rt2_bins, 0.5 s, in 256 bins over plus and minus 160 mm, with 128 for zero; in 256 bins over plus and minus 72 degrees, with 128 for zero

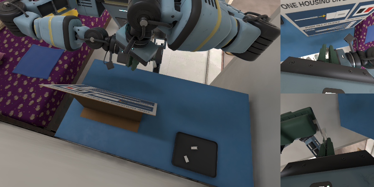R 386 95 281, 4 98 -20, -2 -20 -98, 1. L 454 37 304, 0 -18 -98, -43 -89 17, 10. Base. Camera 738 126 699, -42 -9 -90, -21 98 0

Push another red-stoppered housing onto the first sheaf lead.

0 128 128 128 128 128 128 255 122 128 127 128 128 128 255 128 128 128
